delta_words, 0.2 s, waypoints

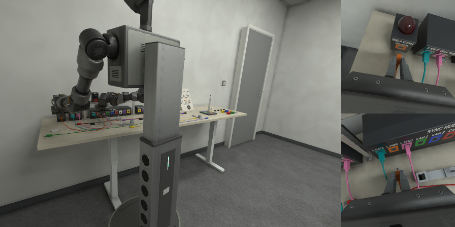R -580 379 1351, -36 78 51, 82 0 57, 12. L -831 379 1221, -37 77 52, 82 0 57, 12. Base. Camera 429, 1 23 97, 100 -6 0

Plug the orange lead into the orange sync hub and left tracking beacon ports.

R left 22 up 1 away 32 tipaway 0 close 12 L left 17 up 1 away 25 tipaway 1 close 12 B500500500
